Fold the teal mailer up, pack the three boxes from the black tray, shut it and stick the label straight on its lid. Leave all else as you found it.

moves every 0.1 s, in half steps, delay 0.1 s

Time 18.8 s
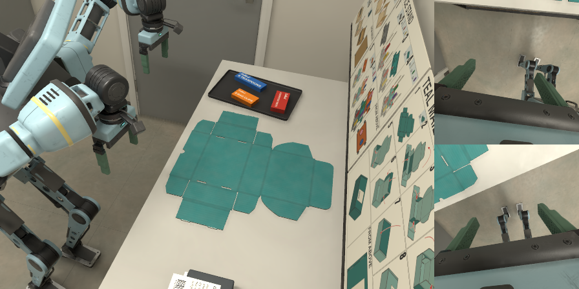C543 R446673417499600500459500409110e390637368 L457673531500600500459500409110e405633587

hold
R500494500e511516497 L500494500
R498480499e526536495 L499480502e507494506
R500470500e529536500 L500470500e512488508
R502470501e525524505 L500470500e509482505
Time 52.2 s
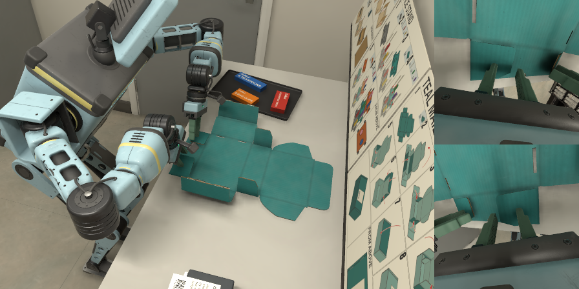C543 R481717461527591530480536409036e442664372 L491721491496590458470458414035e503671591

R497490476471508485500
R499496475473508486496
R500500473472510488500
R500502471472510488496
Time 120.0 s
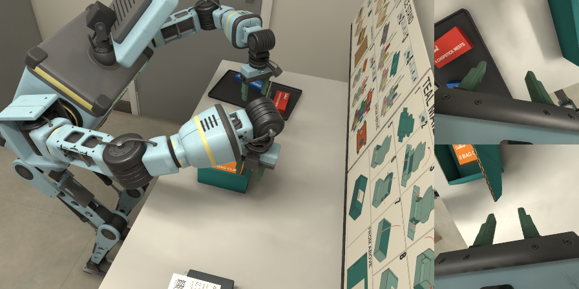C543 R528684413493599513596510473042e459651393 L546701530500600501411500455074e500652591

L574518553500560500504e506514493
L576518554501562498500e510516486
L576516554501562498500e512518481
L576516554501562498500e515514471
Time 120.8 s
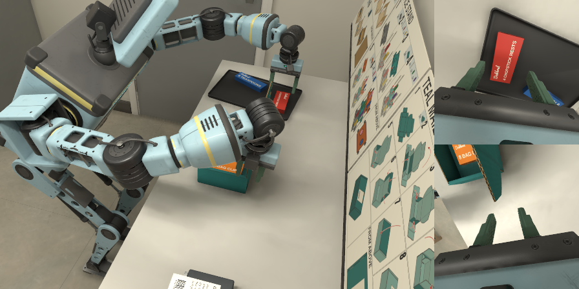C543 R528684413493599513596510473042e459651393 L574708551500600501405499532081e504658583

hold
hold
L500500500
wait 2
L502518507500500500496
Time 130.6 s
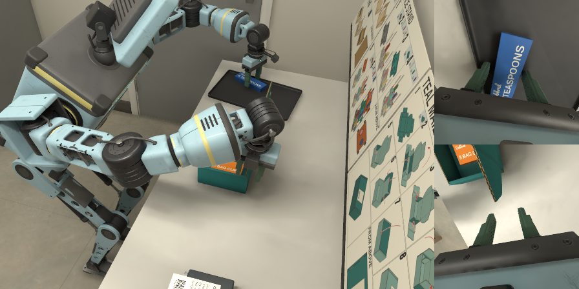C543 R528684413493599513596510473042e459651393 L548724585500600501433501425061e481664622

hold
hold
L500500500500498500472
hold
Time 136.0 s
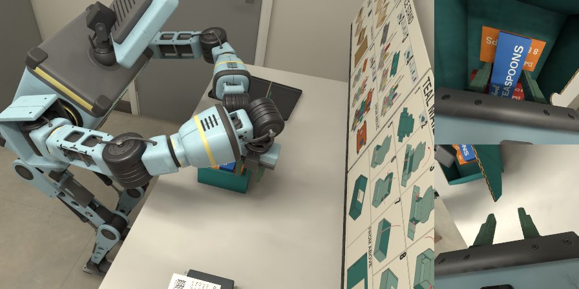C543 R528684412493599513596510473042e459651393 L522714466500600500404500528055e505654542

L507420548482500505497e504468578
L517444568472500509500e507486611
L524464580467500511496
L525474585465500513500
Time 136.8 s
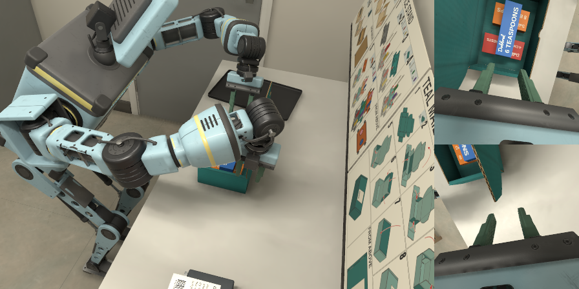C543 R528684413493599513596510473042e459651393 L530693497487590459404499528042e502659590

L534472581467500511500
L556474556472500509500
L579480528479500506500e511506484
L590488498490500505500
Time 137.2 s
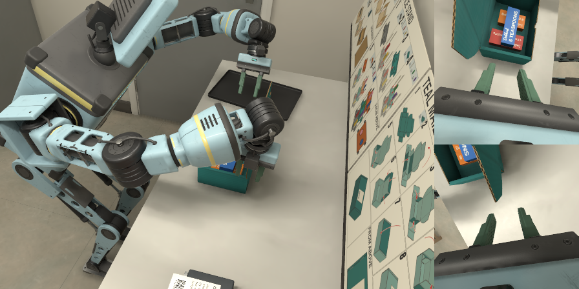C543 R528684413493599513596510473042e459651393 L540687512481577439404499528042e499664598

L592492479498500501497
L561496478
L524500490
hold
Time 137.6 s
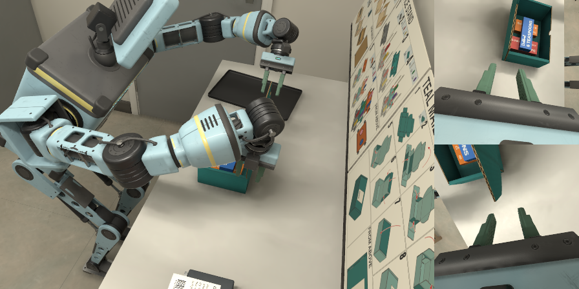C543 R528684412493599513596510473042e459651393 L556686509480575437404498528039e504664585

hold
hold
hold
R500500523497500491493 L494500479500500500496
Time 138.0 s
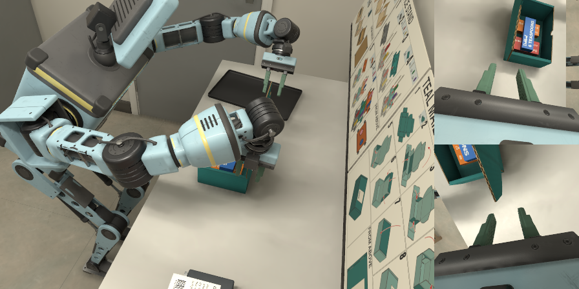C543 R528684413493599513596510473042e459651393 L556686509480575437404498528039e504664586

R499498546494500484486 L487500461500500500489
R505498554498500487500 L482500449e506496481
R511500549 L484500449e507492477
R509502532500500500500 L493502469
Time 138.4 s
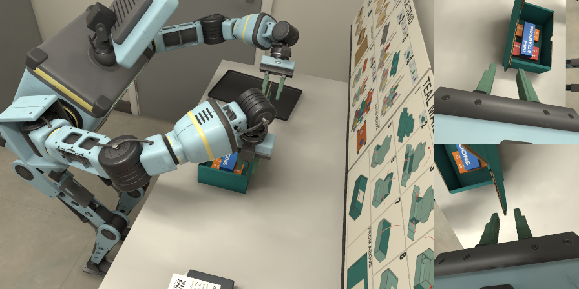C543 R529683422502599511596501472028e458650393 L553686501480575437404499528028e505663582

hold
L500502500
R498498499
R500498500500500500472 L500498500500500500472
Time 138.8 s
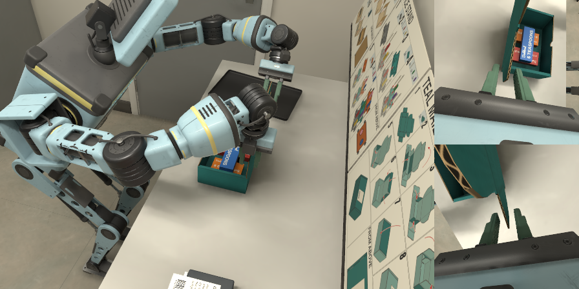C543 R530684424501599510596502472028e459650394 L552686498480575437404498528028e506663581

hold
R500500500
hold
hold
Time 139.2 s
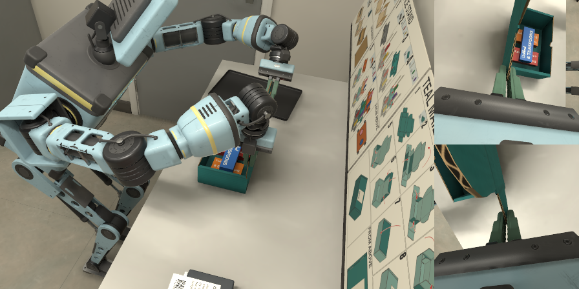C543 R530684424501599510596502472002e459650394 L552686498480575437404499528003e506663581

hold
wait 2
R491500503500520500500 L493500502500480500500
R484500506501542498500 L484500504500460500500
R481500509501548498500 L478502504500452500500
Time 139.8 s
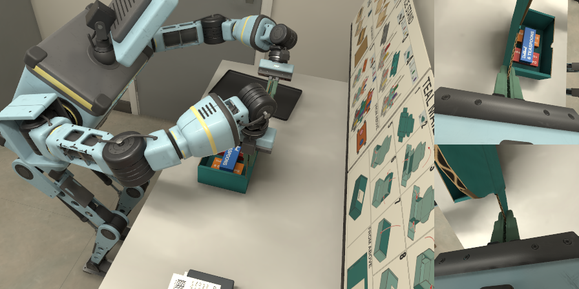C543 R528684425502599510593502462002e458650391 L551686498488575435402499518002e503663588

R482500511500548500500e493500488 L479502502500452500500e475484555
R484500512500548500500e486496485 L482502499499452502500e475476543
R483500514501548498500e487490488 L480504498502454501500
R485500514501548498500 L480504496502454501500
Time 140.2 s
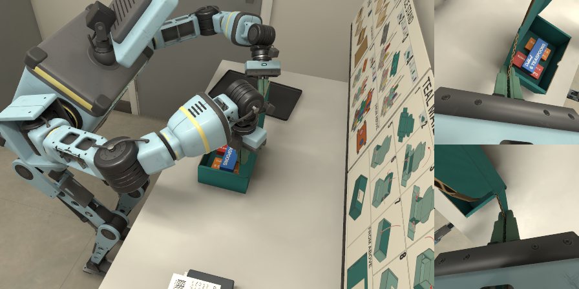C543 R524684427507599507573500432002e454649388 L547685498513574435402501481002e498659599

R487500517501546498500 L481504494500454500500
R489500517501546498500 L483506493500454500500
R488500519501548498500 L483506493500454500500
R490500520501548496500 L483508493500454500500
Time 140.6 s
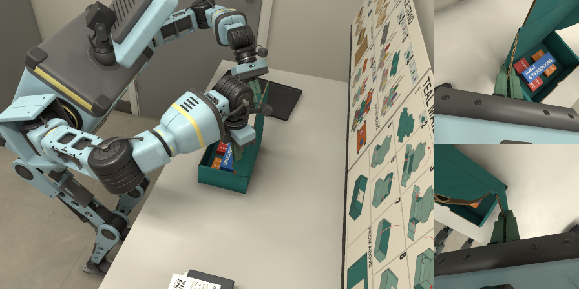C543 R521684431511599504544498410002e453648387 L543685497537573442415503448002e496654600

R492502521501546496500e497486503 L484508491500454500500
R494502521503546497500 L484510489500454500500
R494502521503546497500 L486510490498454499500e514472454
R496502522504546495500 L489510488498454499500
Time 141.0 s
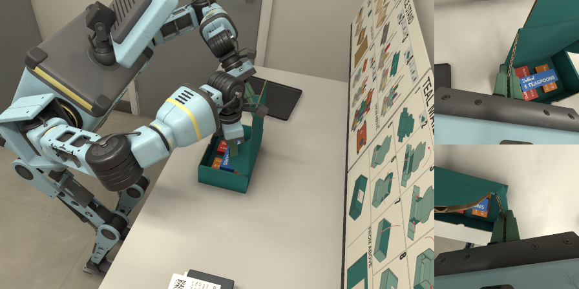C543 R520684435515599500515498401002e453646387 L540685495555570455435503424002e497650596

R496502522504546495500 L489510486498452499500
R500502523504546495500 L491512487496452499500
R498504520502544492500 L491512489495456496500
R489510516499528481500 L487518496494472486500
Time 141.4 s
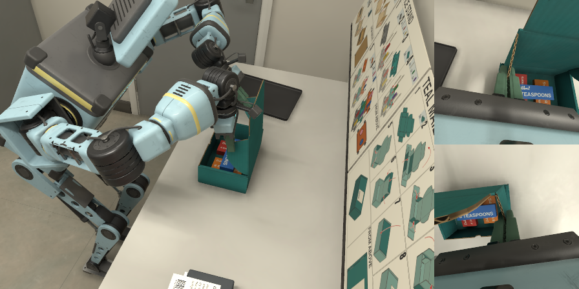C543 R519685440520598494475499403002e454644390 L537686492571566477469501405002e501644580

R480516511495510474500e478492477 L482524503492490477500e506508485
R477520508492500471500 L481528509493498473500e506514493
R477522508492498471500 L483530509493500473500e509520492
R480522504490494472500 L485530510495504474500e509522498
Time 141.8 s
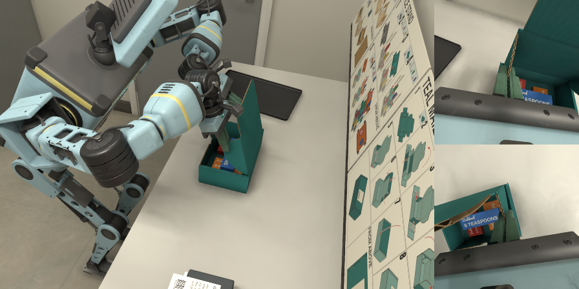C543 R514689442540591487468501405002e449643385 L532689492585548478476499403002e503647577

R481522501489490474500 L488530511497508474500
R482524499486488477500 L490530512501512475500
R484522497487486480520 L490528512502512478500
R490514499493490489500 L495520509503506488500
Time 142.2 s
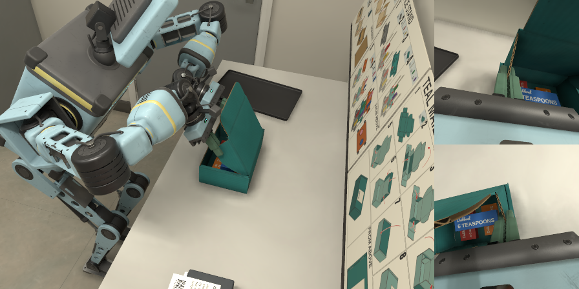C543 R510694442560578482475497403003e446645381 L529694494592526470468503405002e504653579

L499512504
hold
R496496501
R475464507499494502500
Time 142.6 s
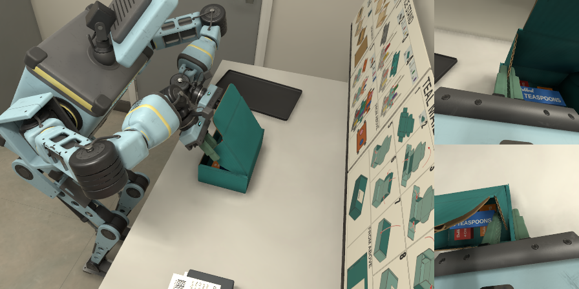C543 R509695442562576483478496403022e446645381 L529695495592522468466504406002e505654579

R454432515497486503503
R448424520494470507500e469478485
R454428520488452511503e467490478
R462436516488442513500
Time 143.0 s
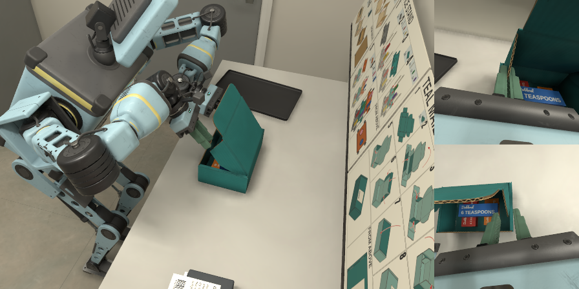C543 R500681446562578491495492400028e439640377 L529695495592522468466504406002e505654579

R470440516488440513506
R484446520488440513500e493504494
R501452525488440513511
R528462531488442513500
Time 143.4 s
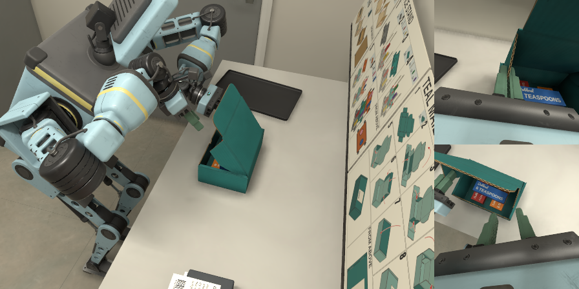C543 R495669449555583508535486407034e436640375 L529695495592522468466504406002e505654579

R552468536488442513511 L501508502503500505500
R563472540486440513500
R568474539486440513513
R568476537488442511500
